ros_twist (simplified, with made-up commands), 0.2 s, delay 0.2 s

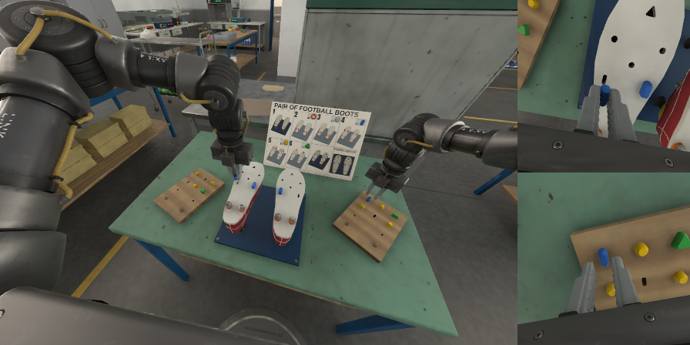R 616 -359 59, 0 0 -100, -64 -77 0, 21. L 503 149 194, 0 0 -100, -11 -99 0, 11. Base. Camera 131 13 593, 70 12 -71, 16 -99 0

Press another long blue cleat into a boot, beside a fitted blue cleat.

right_twist: {linear: {x: 0.001, y: 0.000, z: -0.051}, angular: {x: 0.00, y: 0.00, z: 0.00}}
right_gripper: {position: 0.021}
left_twist: {linear: {x: 0.013, y: -0.003, z: -0.052}, angular: {x: 0.00, y: 0.00, z: 0.00}}
left_gripper: {position: 0.000}
cmd_vel: {linear: {x: 0.000, y: 0.000}, angular: {z: 0.00}}
